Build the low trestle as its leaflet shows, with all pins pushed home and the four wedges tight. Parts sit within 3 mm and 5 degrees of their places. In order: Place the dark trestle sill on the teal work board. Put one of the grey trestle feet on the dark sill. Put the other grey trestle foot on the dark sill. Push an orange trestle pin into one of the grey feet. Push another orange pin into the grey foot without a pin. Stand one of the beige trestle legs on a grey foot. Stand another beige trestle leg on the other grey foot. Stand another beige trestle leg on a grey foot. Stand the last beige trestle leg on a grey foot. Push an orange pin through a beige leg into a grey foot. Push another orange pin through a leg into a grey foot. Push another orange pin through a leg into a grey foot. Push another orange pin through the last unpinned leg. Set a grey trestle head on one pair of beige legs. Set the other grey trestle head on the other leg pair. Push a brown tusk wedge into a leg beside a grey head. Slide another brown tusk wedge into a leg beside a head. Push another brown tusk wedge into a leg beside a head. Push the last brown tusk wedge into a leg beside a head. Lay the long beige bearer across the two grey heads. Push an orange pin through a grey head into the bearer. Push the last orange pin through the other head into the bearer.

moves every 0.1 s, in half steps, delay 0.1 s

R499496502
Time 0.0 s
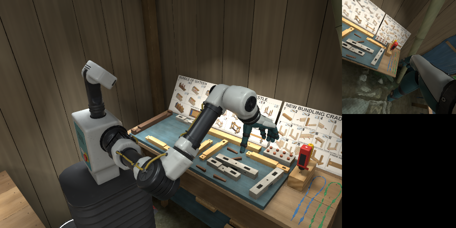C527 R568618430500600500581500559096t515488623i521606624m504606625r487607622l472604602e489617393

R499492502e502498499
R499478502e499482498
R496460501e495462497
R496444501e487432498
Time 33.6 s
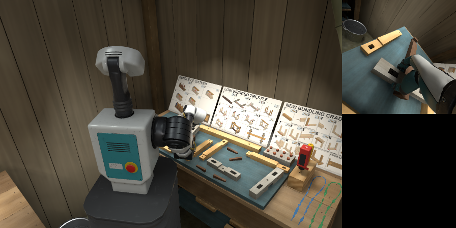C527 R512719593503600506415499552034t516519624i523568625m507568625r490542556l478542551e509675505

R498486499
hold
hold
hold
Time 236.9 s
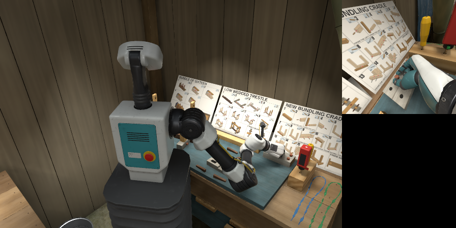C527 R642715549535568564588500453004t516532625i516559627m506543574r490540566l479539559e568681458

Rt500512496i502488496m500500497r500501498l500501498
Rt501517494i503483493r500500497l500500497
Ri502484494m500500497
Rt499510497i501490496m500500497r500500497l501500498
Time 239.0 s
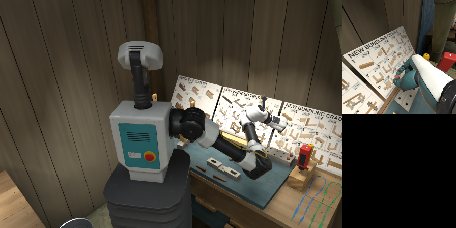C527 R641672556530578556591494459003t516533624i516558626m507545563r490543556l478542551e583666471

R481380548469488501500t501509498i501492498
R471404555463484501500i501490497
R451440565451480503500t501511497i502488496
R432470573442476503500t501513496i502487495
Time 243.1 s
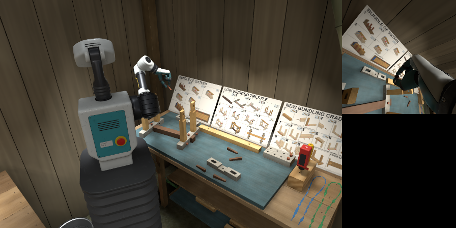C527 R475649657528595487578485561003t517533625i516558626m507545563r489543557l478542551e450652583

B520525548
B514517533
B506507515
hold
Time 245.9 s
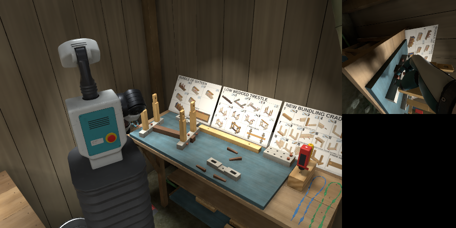C527 R428718639557574464553500585003t516533625i516558626m507545563r489543557l478542551e420676563

R509520489t501508497i502491497
Ri501492497
hold
hold
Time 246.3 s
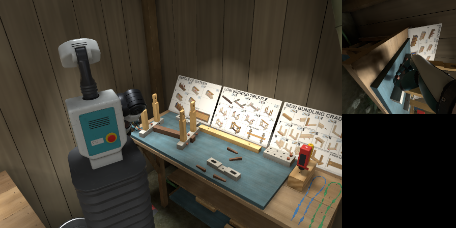C527 R430721638557574464553500585004t517533624i516558625m507545563r489543557l478542551e421677562

hold
hold
hold
R499498498
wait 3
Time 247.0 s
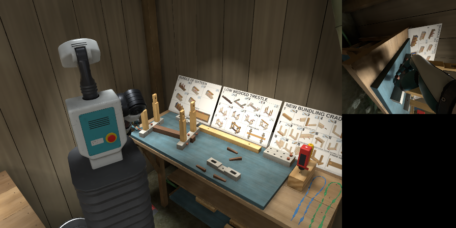C527 R430722638557574464553500585004t517533624i516558625m507545563r489543557l478542551e421677562

hold
R505496494499500498500
R508496493
R510496491
R510496491
R508496493
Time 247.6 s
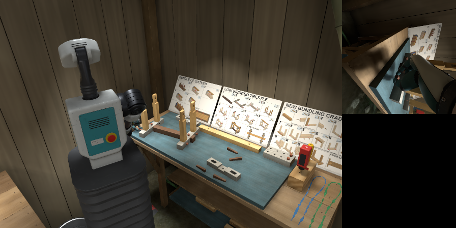C527 R431721637558573464553500585004t517533624i516558625m507545563r489543557l478542551e423678561

R506496494499500498500
R503496495
R503496495
R503496495
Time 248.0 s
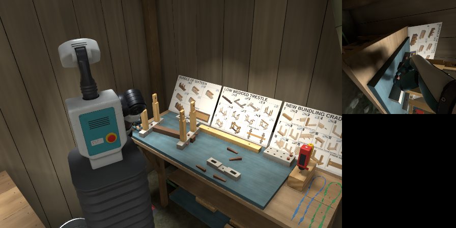C527 R433721637558573464553500585004t517533624i516558625m507545563r489543557l478542551e423679561

R503496495
R503498495
R503496495
R505496494
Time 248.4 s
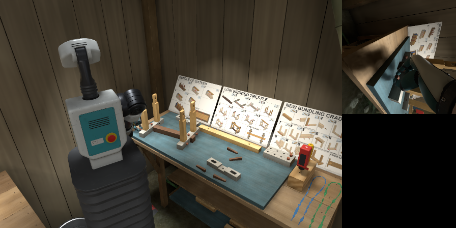C527 R433722636558573464553500585004t517533624i516558625m507545563r489543557l478542551e424680560

R506496492
R510496491
R510496491
R510496491
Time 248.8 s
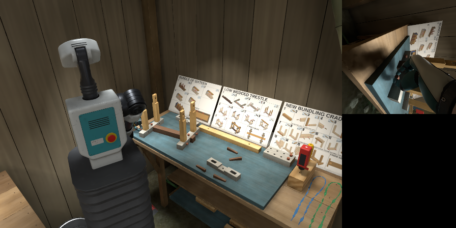C527 R435721635558573464553500585004t517533624i516558625m507545563r489543557l478542551e425681559

R510498491
R510498491
R510496491
R510496491
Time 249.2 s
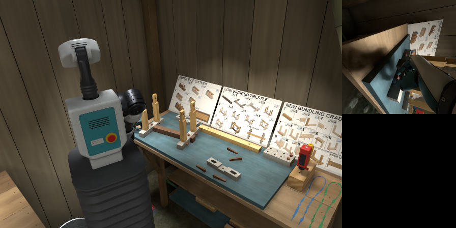C527 R437722634558573464553500585004t517533624i516558625m507545563r489543557l478542551e426683557

R510496491
R510496491
R510496491
R506496492
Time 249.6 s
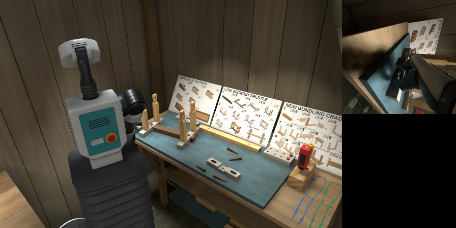C527 R439721633558573464553500585004t517533624i516558625m507545563r489543557l478542551e428684555

hold
hold
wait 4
Rt500506499i501494498
Rt500502500i500498500
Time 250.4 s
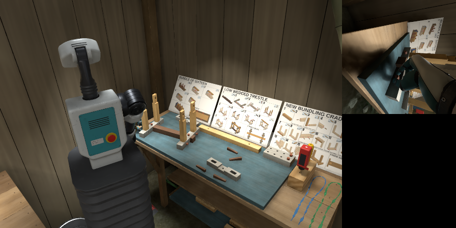C527 R439721632558573464553500585004t517533624i516558625m507545563r489543557l478542551e428684555

Rt500499500i500501500
Rt500497500i500503500
Rt500495500i499507500m500500501
Rt499491500i499511500m500501504r500499504l501498503
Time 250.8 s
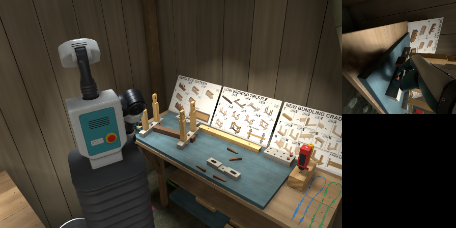C527 R439721632558573464553500585008t517529624i516561625m507545563r489543557l478542551e428684555

Rt498491500i499512500m500500505l500499502
Rt498493499i499510499m500497505r501497504l501498505
Rt498495499m499498506r501498504l500499504
Rt499500500i500503500m499499506r500499505l500499505
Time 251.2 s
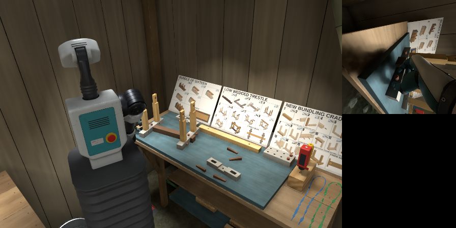C527 R439721632558573464553500585022t516521624i515573624m507543570r490540562l479539557e428684555

Rt500508500i501495500m500501503l500500502
Rt500513499i501489499m500501498r500501499l501501498
Rt500514498i501487498m500500497r500500497
Rt500511497i501489498m500500497r500500497
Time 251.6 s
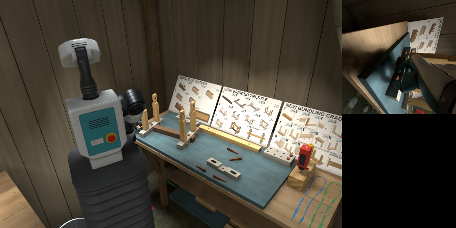C527 R440721632558573463553500585007t516532623i516564624m506544571r490540563l479540557e428684555

Rt499492502i499505502m500500502r500500502l500500502
Rt499489502m500500502r500500502l500500502
Rt499488502m500500502r500500502
Rt499492501m500500502r500500502l500500501
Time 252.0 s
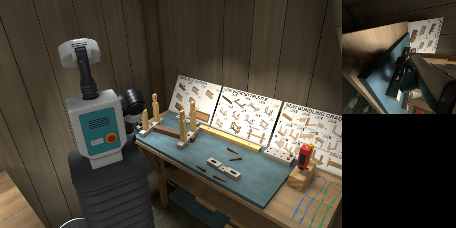C527 R439721632558573464553500585016t516525624i515568626m506543572r490540564l479540558e428684555

Rm500500502
Rt499497500l500499501
R496492499t498499500
R490484503
R480468510t499501500
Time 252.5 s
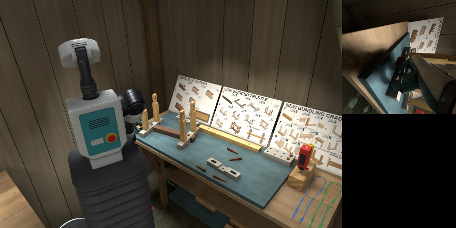C527 R439721632558573463553500585020t515521625i515569626m506543574r490540566l479539559e428684556

R473456515t501503500
R475444514t501504500
R483442507
R492456502
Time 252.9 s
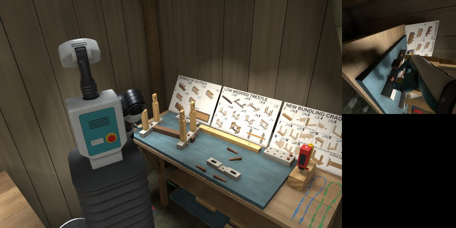C527 R435713635558573464553500585017t515524625i515569626m506543574r490540566l479539559e424680559

hold
hold
hold
hold
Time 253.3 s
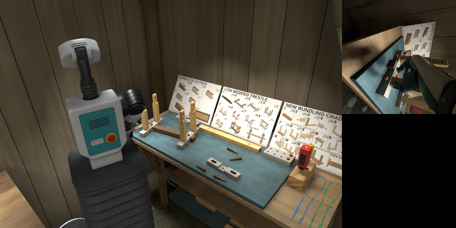C527 R434709636558573464553500585016t515525625i515569626m506543574r490540566l479539559e424680559

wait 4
Rt500499500i500501500m500500501
Rt500492501i500509501m499501510
Rt500480502i502521502m498508530
Rt500471500i506527500m498535546
Rt500473497i507523498m498556538
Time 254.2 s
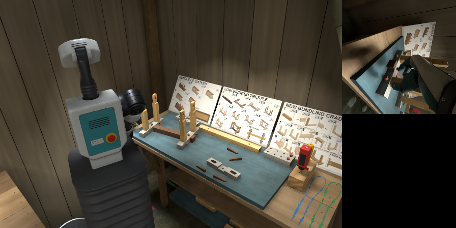C527 R434709636558573464553500585041t515510627i516586628m505547597r490540566l479539559e424680559

Rt500483497i506515497m501545518
Rt500492498m503523502
Rm502513499
hold
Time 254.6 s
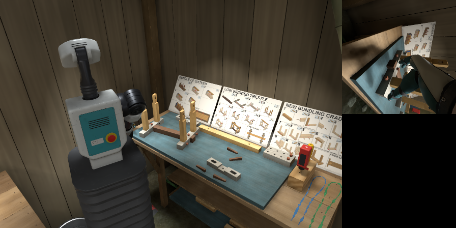C527 R434709636558573464553500585096t515489623i523605625m506599625r490540566l479539559e424680559

hold
R488478522509498508500t500505501i500495501m500493500
R477458547520494517500t500511501i500488501m500488500
R465432576530490529500t500515501i500487500m500488500
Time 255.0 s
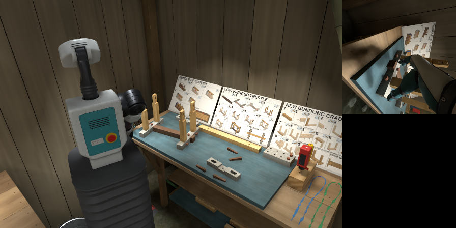C527 R433707639556576467552499585095t515492624i523601626m506601625r490540566l479539559e423678562

R457420591535488533500t500512500i500490500m500488500
R453404598540488536500t500511500i500489500m500488500
R451398592540488536500t500502500i500499500m500497500
R452390584540486536500t500506500i500497500m500499500r500500499
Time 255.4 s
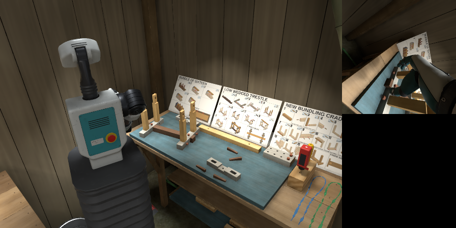C527 R424692657539591490547489588063t515508624i523585626m506585625r490540566l479539559e421671570

R452386577540486536500t500504500i500496500m500495500r500501500
R458388567537488533500i500496500m500495500
R463398557532490530500t500503500i500496500m500496500
R472418544526490523500t500506500m500498500
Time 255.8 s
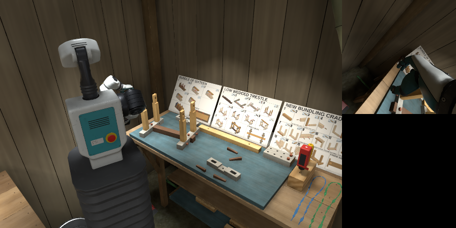C527 R414672674517597516543478587056t515511624i523583626m506582625r490541566l479539559e419663576

R478440532520490517500t500502500
R488466516511494509500t500505499i500497499m500496499r500500499
Rt500498500i501500500m501500500r500499500
Rm500501500
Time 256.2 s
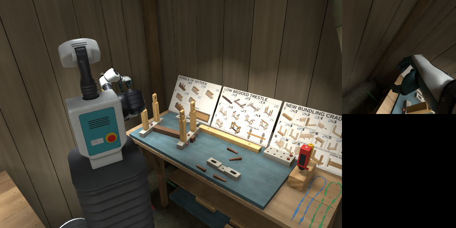C527 R410662680506596528541472587047t515517624i523579625m506579625r490541566l479539559e419660578

Ri500501500
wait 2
B500500499
B501497492
B501492478
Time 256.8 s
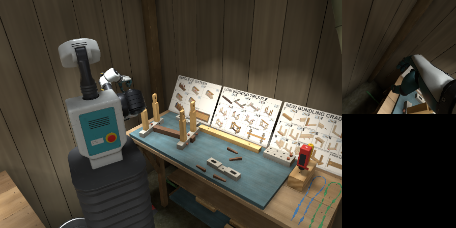C527 R411662680506596528542472587052t515513624i523580625m506580625r490540566l479539559e421660578

B501486462
B502480448
R506498498501500502500 B502476438
B502475432
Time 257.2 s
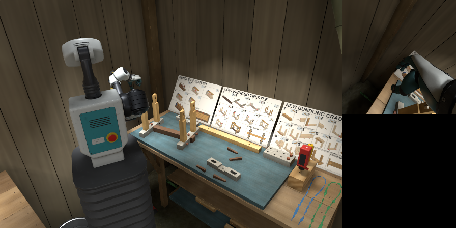C527 R440661683510596527552472581052t515513624i523580625m506580625r490540566l479539559e440660581

B502474429
B502474431
R494494495 B502477438
B501481448
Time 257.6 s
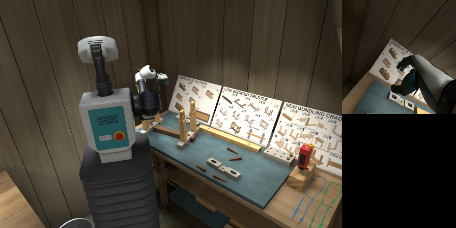C527 R488662679514596525568473568052t515513624i523580625m506580625r490540566l479539559e466661579

B501485460
B501491476
hold
hold
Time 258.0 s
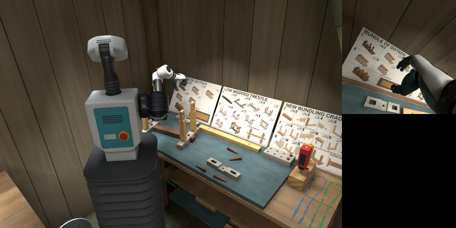C527 R512662673516596523575473561052t515513624i523580625m506580625r490540566l479539559e476660577

hold
hold
hold
hold
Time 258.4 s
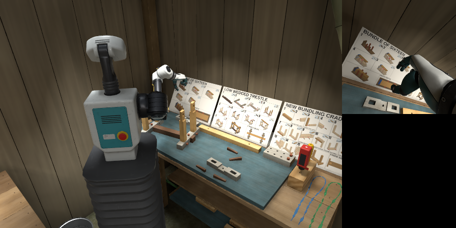C527 R510662673517596523574472561052t515513624i523580625m506580625r490540566l479539559e476660577

hold
hold
hold
R501522498496496501500
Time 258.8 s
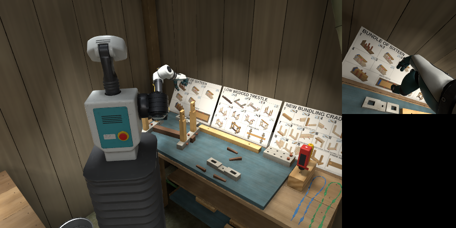C527 R511662673517596523574472561052t515513624i523580625m506580625r490540566l479539559e476660577

R509552495489492505500
R516590485478492505500
R518612469471492502500
R518628455466492500500
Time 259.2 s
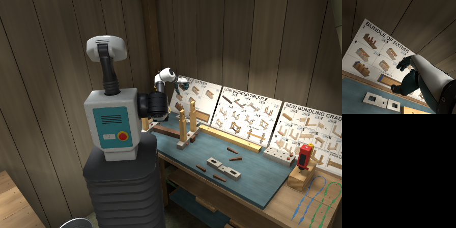C527 R513675671514598514572481566052t515513624i523580625m506580625r490540566l479539559e479664574

R516626449467494502500
R516618449471496501500
R516604455475496501500
R511584467484496501500
